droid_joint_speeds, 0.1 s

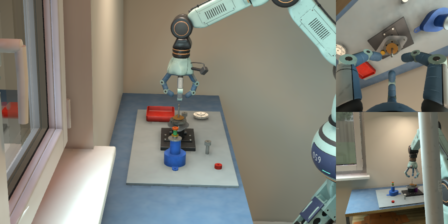R joints 24 29 82 4 61 -36, 499 -228 171, 0 -1 -100, 98 17 0, 46, tips 0 -33 135, 26 15 132, -26 15 132. Torso joints 241. Base. Camera 1174 1484 781, -33 -88 -34, -94 34 3

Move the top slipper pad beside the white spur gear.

[0.00, 0.01, 0.02, 0.00, -0.02, 0.00, 0.67, 0.000, 0.002, -0.014, 0.035, 0.022, 0.019, -0.037, 0.022, 0.020, 0.000, 0.000, 0.000, 0.00]
